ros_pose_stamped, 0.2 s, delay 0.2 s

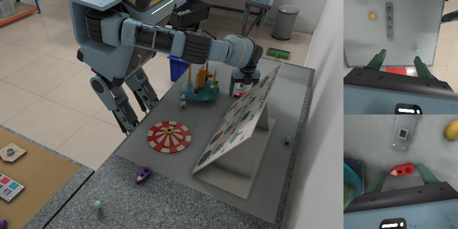R 517 74 821, -1 -1 -100, 86 50 -1, 86. L 449 350 1032, -5 -24 -97, -98 20 0, 77. Base. Camera 685 -930 1549, -35 66 -66, 88 47 0
right_pose: {position: {x: 0.5172, y: 0.0740, z: 0.8206}, orientation: {x: -0.499, y: -0.867, z: 0.005, w: 0.001}}
right_gripper: {position: 0.0859}
left_pose: {position: {x: 0.4492, y: 0.3497, z: 1.0315}, orientation: {x: 0.626, y: -0.769, z: 0.078, w: 0.099}}
left_gripper: {position: 0.0766}
base: {forward: 0.0000, left: 0.0000, turn_left: 0.000}

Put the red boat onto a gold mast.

right_pose: {position: {x: 0.5168, y: 0.0740, z: 0.8200}, orientation: {x: -0.499, y: -0.867, z: 0.005, w: 0.001}}
right_gripper: {position: 0.0459}
left_pose: {position: {x: 0.4491, y: 0.3498, z: 1.0314}, orientation: {x: 0.626, y: -0.769, z: 0.078, w: 0.099}}
base: {forward: -0.0001, left: -0.0002, turn_left: 0.000}
